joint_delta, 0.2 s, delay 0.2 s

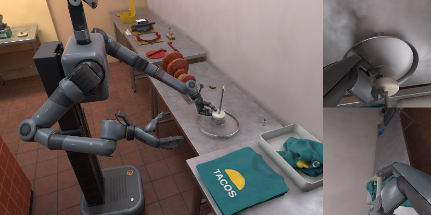R joints -56 16 40 138 -93 23 -108, 360 -426 1199, 92 39 8, 38 -82 -42, 96, tips 17 -13 122, 29 106 123, 6 107 125, -18 107 121. L joints 48 16 -58 31 -61 30 -66, 725 -19 889, 67 -74 -6, 18 8 98, 10, tips 17 -28 124, 25 -66 125, 6 -45 64, -14 -43 57. Torso joints 773. Base. Camera 225 -1040 1775, 13 78 -61, 98 -18 -2

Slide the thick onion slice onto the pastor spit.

L532547423542440522646507t500505500i500496499m500500500r500500500 B500500500
